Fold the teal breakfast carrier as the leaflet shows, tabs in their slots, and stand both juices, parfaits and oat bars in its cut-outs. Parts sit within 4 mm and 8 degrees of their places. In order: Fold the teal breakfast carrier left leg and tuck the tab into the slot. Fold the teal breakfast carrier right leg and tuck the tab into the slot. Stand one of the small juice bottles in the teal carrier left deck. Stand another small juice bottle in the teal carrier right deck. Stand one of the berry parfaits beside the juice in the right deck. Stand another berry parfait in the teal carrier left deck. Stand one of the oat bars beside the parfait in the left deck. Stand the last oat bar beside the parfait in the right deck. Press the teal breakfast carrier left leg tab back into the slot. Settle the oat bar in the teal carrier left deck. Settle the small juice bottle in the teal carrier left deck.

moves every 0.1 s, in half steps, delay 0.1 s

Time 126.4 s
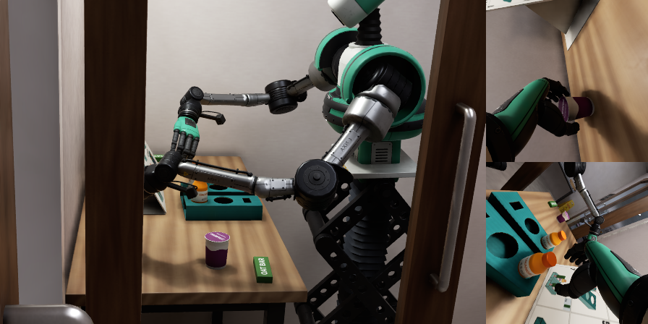C517 R464647711472589464529472408058t515510624i521583626m504583625r487584622l473586609e538611792 L433661626452583471551500414060t515491624i521416625m504416626r488415622l473414609e549620603

R496536499 Lt500496500i500505500m500505500r500505500l500505500
Lt500496500i500505500m500505500r500505500l500504500
Lt500501500i500501500m500501500r500505500l499505500
Lt500494499i500502499m500501499r500505500
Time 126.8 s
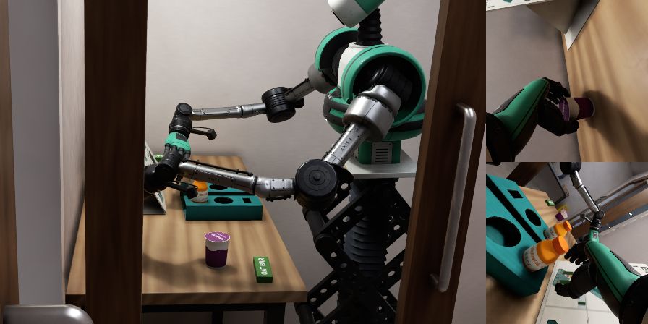C517 R461655710476588459527466410058t515510624i521583626m504583625r487584622l473586609e537615787 L434661626452583471551500414053t515488625i521421626m504420626r488420622l473420609e549620603

Lt500487499i500505499m500502499
Lt501483498i499508499m500504499
hold
Lt501484498i499510499m500507499r500503499l500502500
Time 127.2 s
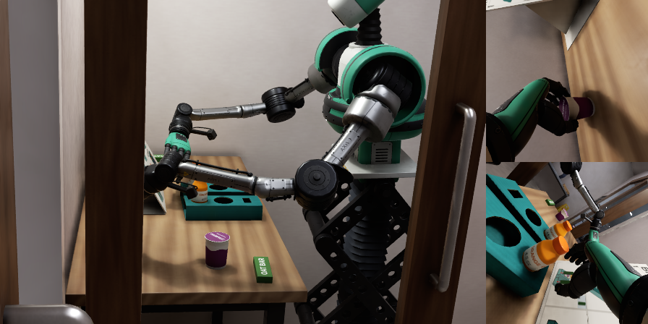C517 R461655710475588460527467410058t515510624i521583626m504583625r487584622l473586609e537615787 L433661626452583471551500414051t515486624i521421625m504420625r488425622l472423609e549620603

hold
hold
Lt500484498i500510499
L504498501
